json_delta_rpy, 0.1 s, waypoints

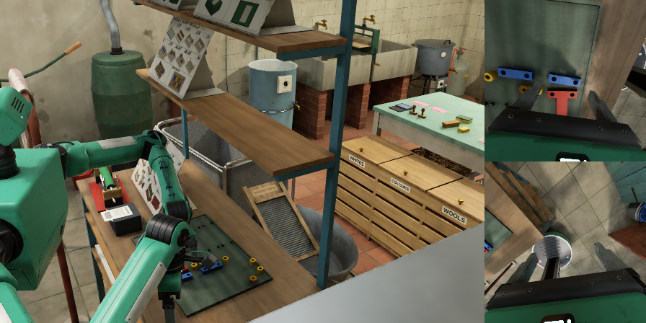R 506 -280 1186, 0 0 -100, 0 -100 0, 110. L 476 183 947, -1 0 -100, -91 -41 0, 91. Base. Camera 621 -1097 1957, 5 90 -44, 100 -5 0

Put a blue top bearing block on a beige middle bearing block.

{"right": {"position": {"x": 0.3, "y": -0.1, "z": -0.2}, "rotation": {"roll": 0.0, "pitch": -0.1, "yaw": 0.0}}, "left": {"position": {"x": 0.2, "y": -0.5, "z": -36.6}, "grip": 0.86}, "base": {"forward": -0.3, "left": 0.1, "turn_left": 0.0}}
